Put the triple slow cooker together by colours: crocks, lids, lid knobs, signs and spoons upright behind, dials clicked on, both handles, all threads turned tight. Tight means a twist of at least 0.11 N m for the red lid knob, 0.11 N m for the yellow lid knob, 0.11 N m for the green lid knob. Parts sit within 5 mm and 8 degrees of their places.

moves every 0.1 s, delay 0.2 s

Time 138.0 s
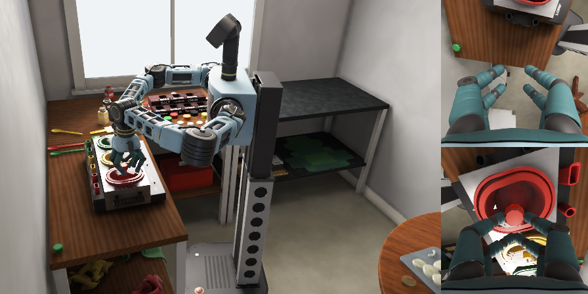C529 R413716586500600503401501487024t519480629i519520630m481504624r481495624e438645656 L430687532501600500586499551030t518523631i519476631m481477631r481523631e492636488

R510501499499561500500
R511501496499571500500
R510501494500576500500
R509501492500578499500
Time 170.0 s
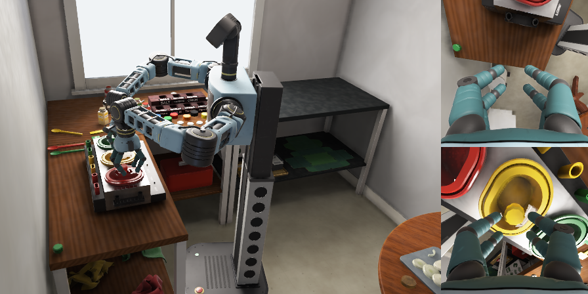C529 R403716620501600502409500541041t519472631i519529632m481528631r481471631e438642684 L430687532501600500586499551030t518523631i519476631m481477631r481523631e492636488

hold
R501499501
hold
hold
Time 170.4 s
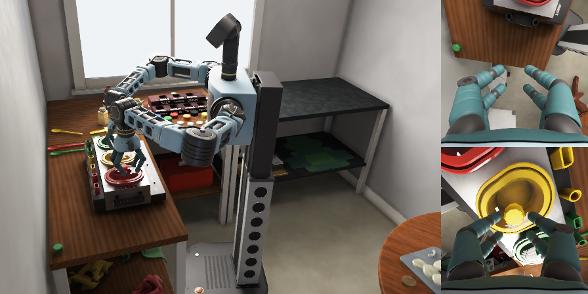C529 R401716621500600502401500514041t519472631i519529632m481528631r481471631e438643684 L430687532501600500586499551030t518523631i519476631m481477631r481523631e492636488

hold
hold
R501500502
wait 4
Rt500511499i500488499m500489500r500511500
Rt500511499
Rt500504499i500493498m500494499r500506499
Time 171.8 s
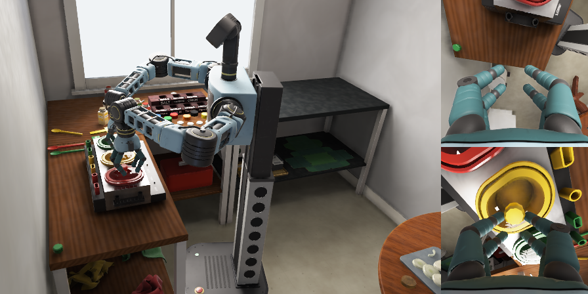C529 R401716621500600502401500514027t519478630i519521631m481517630r481482629e438643685 L430687532501600500586499551030t518523631i519476631m481477631r481523631e492636488

R505501500500518500500t500534480i500451462m500470476r500531475e500497499
R507501499500535500500t500534480i500450461m500470475
R509501496500553500500t500535480i500450460m500469474r500532474
R510501494499566500500t499536479i500450459m500468473r500532472
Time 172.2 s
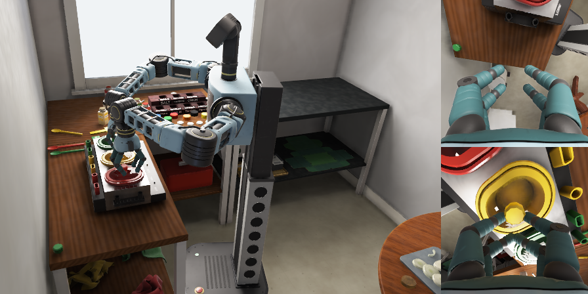C529 R402716621500600503403500524023t519481629i519520630m481504624r481495624e438642685 L430687532501600500586499551030t518523631i519476631m481477631r481523631e492636488

R509501492499573500500i500450458m500468472r500533471
R507501490500575500500
R505500489500576500500e498498491
R503500488500577500500e498497490
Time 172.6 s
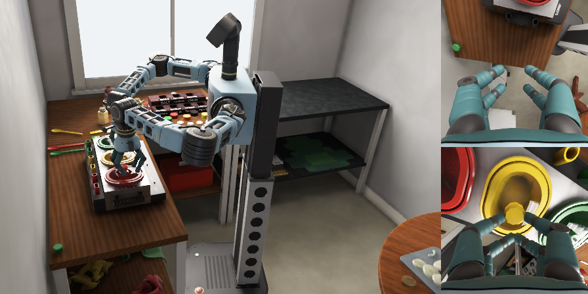C529 R404716619501600501434500575023t518481629i519520630m481504624r481495625e438641684 L431687532501600500586499551030t518523631i519476631m481477631r481523631e492636488

R500500488499577500500e498495489
R497500489499577500500
R494501490499577500500
R492501492499577500500
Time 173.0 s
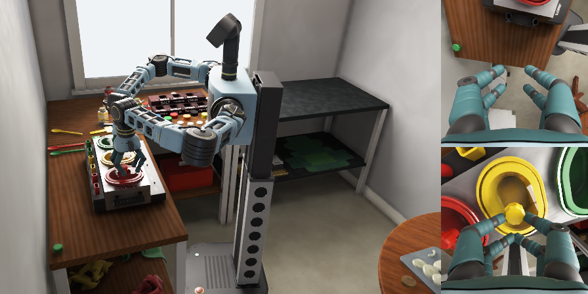C529 R406716614502600500523500597023t517481629i519520630m481504624r481495625e438640680 L430687532501600500586499551030t518523631i519476631m481477631r481523631e492636488

R490501494500577500500
R489501497500577500500
R488501499499577500500
R488501502499577501500
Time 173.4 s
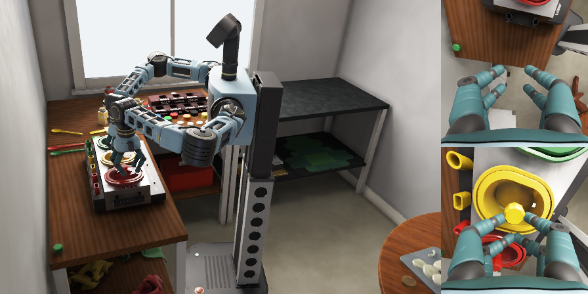C529 R403716611501600499588500547023t517481629i519520630m481504624r481495625e437640677 L431687532501600500586499551030t518523631i519476631m481477631r481523631e492636488

R488501505499577501500e500494495
R489501508500577500500
R491501510500577500500
R493501512500577500500
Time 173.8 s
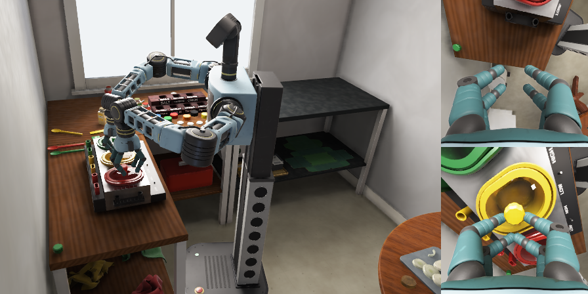C529 R398716611499600498593500464023t517481629i519520630m481504624r481495625e437638675 L430687532501600500586499551030t518523631i519476631m481477631r481523631e492636488

R496501513500577501500
R498501513500571501500
R500501512500559501500
R501501509500542500500t502536479i499450458
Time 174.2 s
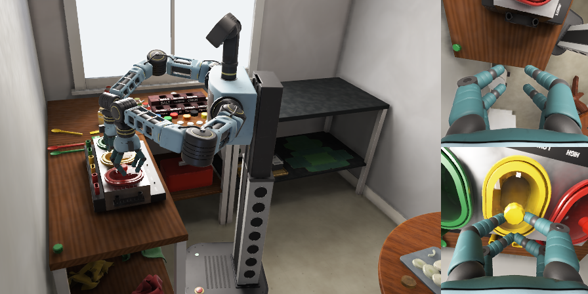C529 R396717614498600499534500406023t517481629i519520630m481504624r481495625e437636675 L430687532501600500586499551030t518523631i519476631m481477631r481523631e492636488

R501501505500524500500i499450458
Rt501536479i499450458
Ri499450458
Ri499450458
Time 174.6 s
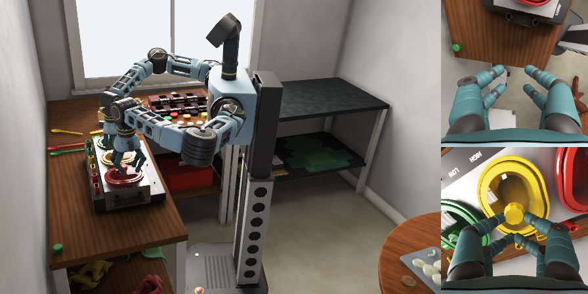C529 R395717617498600500490500400023t519481629i519520630m481504624r481495625e438635676 L431687532501600500586499551030t518523631i519476631m481477631r481523631e492636488

Ri499450458
Rt500528486i499457472m500474480r500527480
Rt500510497i499483494m500490495r500510495
Rt500499500i500501500m500501500r500499500
Rt500497500i500503500m500503500r500497500
Rt500496500i500505500m500505500r500496500
Rt500492500i500508500m500515503r500486503
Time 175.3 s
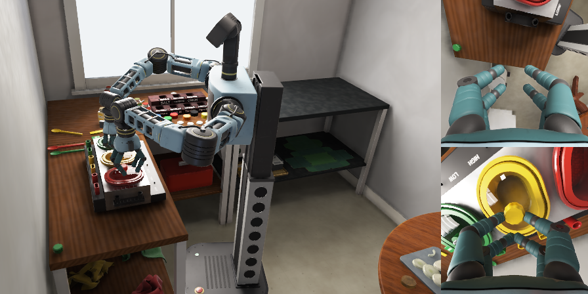C529 R395717617498600500487500401026t519478630i519521630m481506625r481493626e438635676 L431687532501600500586499551030t518523631i519476631m481477631r481523631e492636488

R502500501t500491501m500517505r500484504
Rt500496501i500504500m500516505r500484504
R502499501500498500500t500500501m500511503r500489503
R501498499500488500500i500500501m500507502
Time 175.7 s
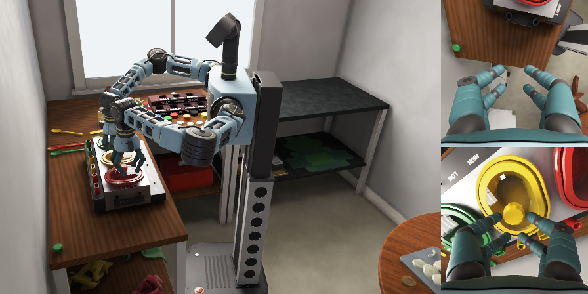C529 R395717617498600500487500401040t519472630i519527630m481516627r481483628e438635676 L430687532501600500586499551030t518523631i519476631m481477631r481523631e492636488

R501496496500475500500r500496501
R501496493500456500500
R503497490500440500500
R505499490500429500500m500501500
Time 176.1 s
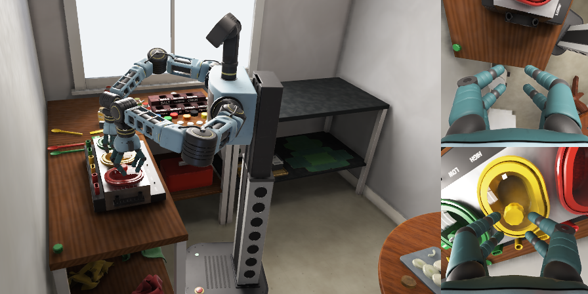C529 R395716616498600500503500400041t519471631i519529631m481527631r481473631e438636676 L430687532501600500586499551030t518523631i519476631m481477631r481523631e492636488

R508500490500425500500
R510500492500424500500
R512500493500423500500e500504500
R513500496499423500500e500503502
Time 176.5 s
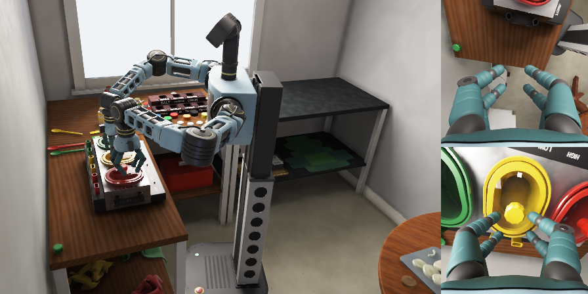C529 R397716612499600499571500430041t519471631i519529631m481528631r481472631e437638675 L430687532501600500586499551030t518523631i519476631m481477631r481523631e492636488

R514499498499423500500
R514499501499423500500
R514499504500423500500
R513500507500423500500
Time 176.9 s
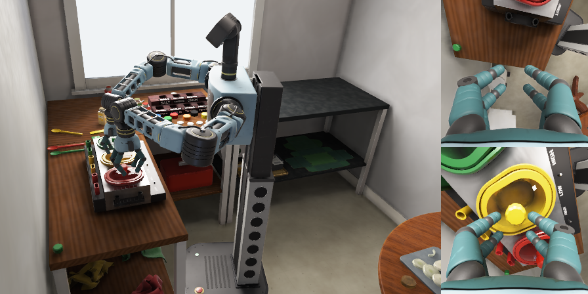C529 R400716611500600498600500498041t519471631i519529631m481528631r481472631e437639676 L430687532501600500586499551030t518523631i519476631m481477631r481523631e492636488

R511499509500423500500
R510500511500423500500
R507500513500423500500
R505500514500423500500e502501509
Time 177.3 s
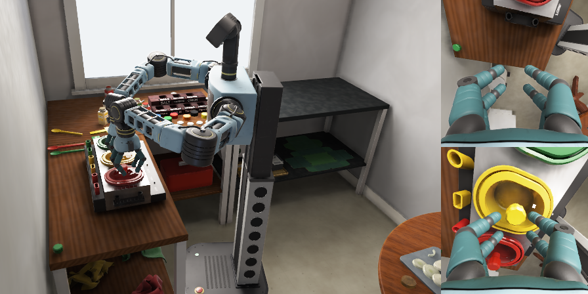C529 R405716613502600499559500581041t519471631i519529631m481528631r481472631e437640680 L430687532501600500586499551030t518523631i519476631m481477631r481523631e492636488

R502499514500423500500
R499499514500423500500
R496499513500423500500
R494500512500423500500
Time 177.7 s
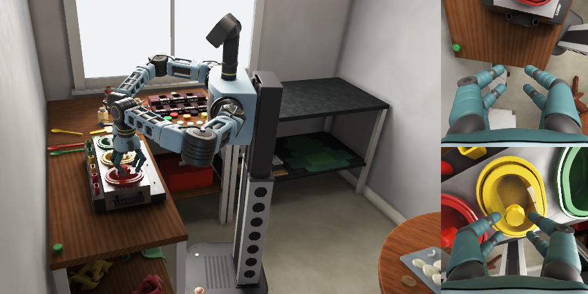C529 R406716617502600501488500599041t519471631i519529631m481528631r481472631e438641682 L430687532501600500586499551030t518523631i519476631m481477631r481523631e492636488

R492500510500425500500
R492500508500435500500
R493499505500448500500
R496499503500467500500
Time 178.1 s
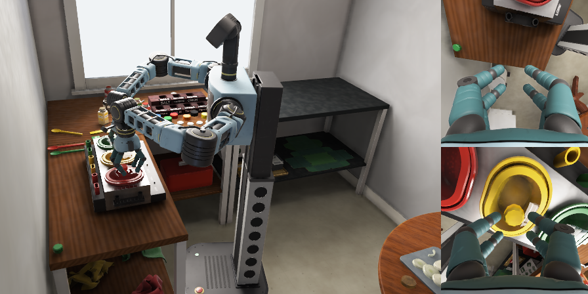C529 R403716620501600502412500548041t519471631i519529631m481528631r481472631e438642685 L430687532501600500586499551030t518523631i519476631m481477631r481523631e492636488

hold
hold
hold
R501500501
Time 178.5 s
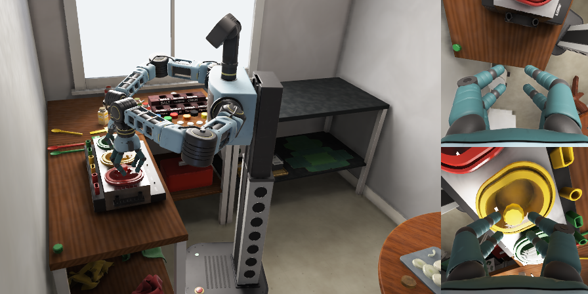C529 R401716621500600502401500513041t519472631i519529631m481528631r481472631e438643685 L430687532501600500586499551030t518523631i519476631m481477631r481523631e492636488

hold
Rt500511500i500488499m500489500r500511500
Rt500504499i500492498m500492498r500507499
Rt500517495i500472490m500473491r500526491
Rt500498500i500501500m500495500r500504500
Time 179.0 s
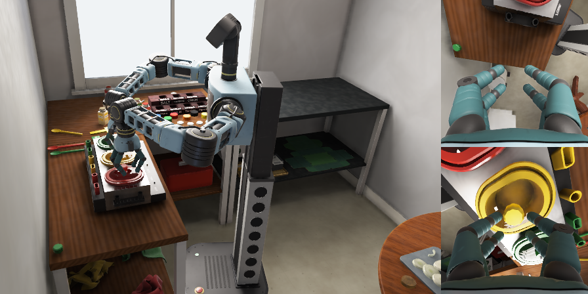C529 R401716621500600502401500512029t519477631i519523631m481523631r481478631e438643685 L430687532501600500586499551030t518523631i519476631m481477631r481523631e492636488

Ri500502501m500499502r500501502
Rt500513497i500481494m500490497r500510497
Rt499529487i500459476m500468479r500532479
Rt499538477i500449458m500456460r500544460
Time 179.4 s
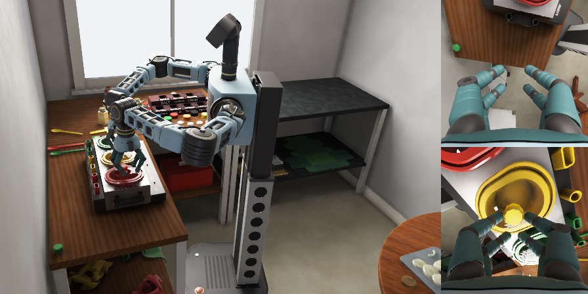C529 R401716621500600502401500512028t519477630i519521631m481514630r481486630e438643685 L430687532501600500586499551030t518523631i519476631m481477631r481523631e492636488

R502500501500506500500t500536478i500450459m500466468r500535468e499497497
R504501500500518500500t501537478i500449457m500465468r500535468
R507501498500535500500
R509501496500553500500
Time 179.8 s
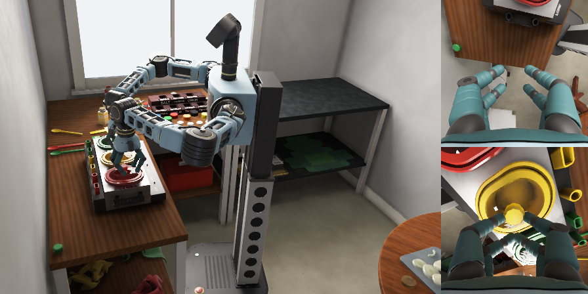C529 R402716621500600502402499518023t519480629i519520630m481504625r481495625e438642685 L430687532501600500586499551030t518523631i519476631m481477631r481523631e492636488

R510501494499566500500
R509501492499573500500
R508501490499576499500e498499493
R506501489500576499500e498498491
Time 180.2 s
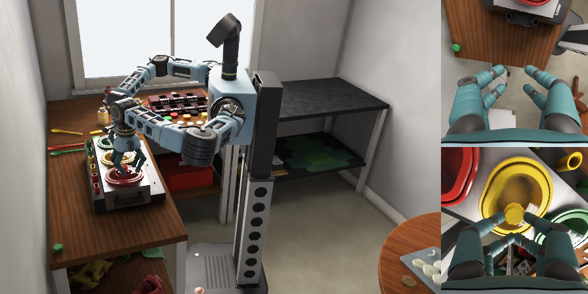C529 R404716620501600502425499566023t520480629i519520630m481504625r481495625e438642684 L431687532501600500586499551030t518523631i519476631m481477631r481523631e492636488

R503501488500577499500e498496489
R500501488500577500500
R497501489499577500500
R494501490499577500500
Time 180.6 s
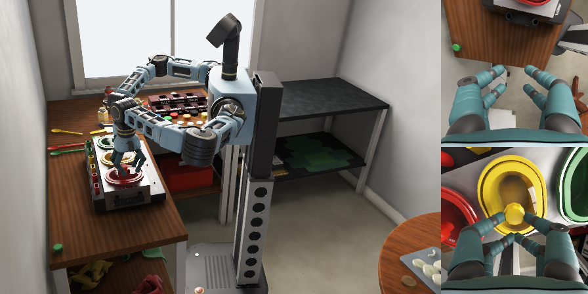C529 R406716615502600500511499599023t520480629i519520630m481504625r481495625e438640681 L431687532501600500586499551030t518523631i519476631m481477631r481523631e492636488

R492501492499577500500
R489501494500577500500
R488501497500577500500
R488502500500577500500
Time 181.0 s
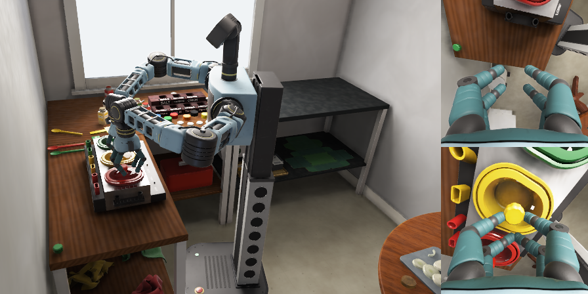C529 R404716612502600499576500566023t520480629i519520630m481504625r481495625e437640678 L430687532501600500586499551030t518523631i519476631m481477631r481523631e492636488

R488502502500577501500
R488502505500577501500e500494494
R489502508500577501500
R490502510500577501500
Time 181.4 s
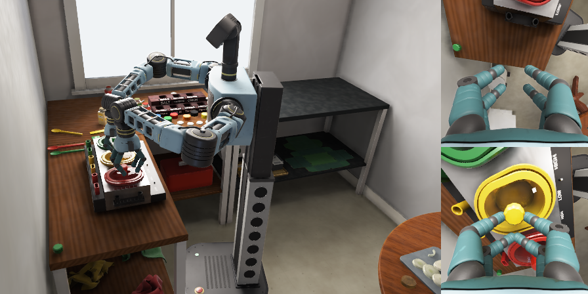C529 R400717611500600498599499486023t520480629i519520630m481504625r481495625e437640676 L430687532501600500586499551030t518523631i519476631m481477631r481523631e492636488

R492502512500577501500
R495502513500577501500
R497502513500571501500
R500502512500560501500
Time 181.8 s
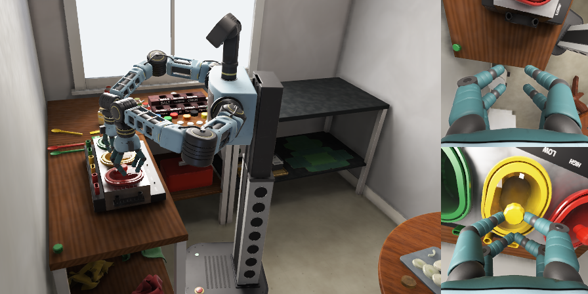C529 R396717614499600499545500411023t520480629i519520630m481504625r481495625e437637675 L430687532501600500586499551030t518523631i519476631m481477631r481523631e492636488

R501502509500542500500
R502502505500524500500
hold
Rt499536479i500449456
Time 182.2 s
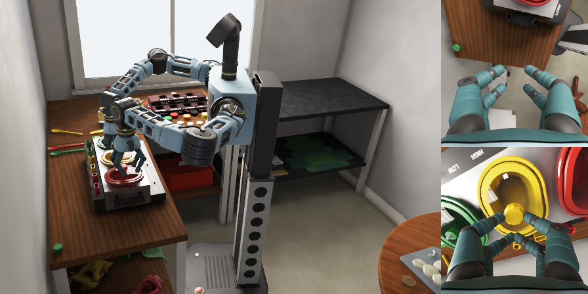C529 R395717616498600500494499400023t520480629i519520630m481504625r481495625e438636676 L431687532501600500586499551030t518523631i519476631m481477631r481523631e492636488

R501502501
hold
Rt500529486i501456471m500472478r500529478
Rt500510497i500483494m500489494r500511494
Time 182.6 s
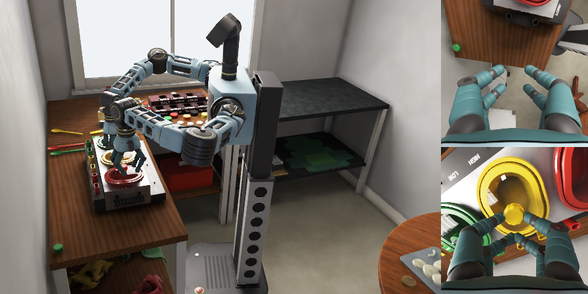C529 R395717617498600499489499401023t519480629i519520630m481504625r481495625e438635676 L431687532501600500586499551030t518523631i519476631m481477631r481523631e492636488

Rt500499500i500501500m500501500r500499500
Rt500497500i500503500m500503500r500497500
Rt500496500i500505500m500504500r500496500
R501501501t500492501i500508500m500515503r500485503
Rt500491501m500517504r500483504
Rt500497501i500504500m500517504r500484504
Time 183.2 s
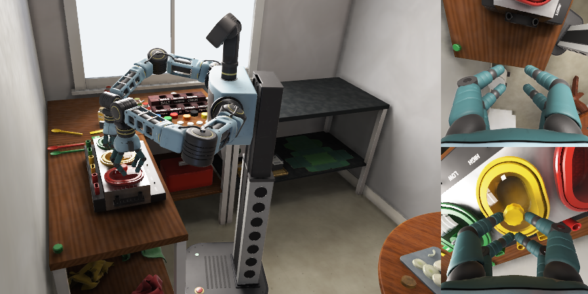C529 R395717617498600500489500401032t519476630i519524631m481508626r481491626e438636676 L430687532501600500586499551030t518523631i519476631m481477631r481523631e492636488

Rr500489503
Rm500507501
R501499501500498500500m500504501r500496501
R501498499500488500500
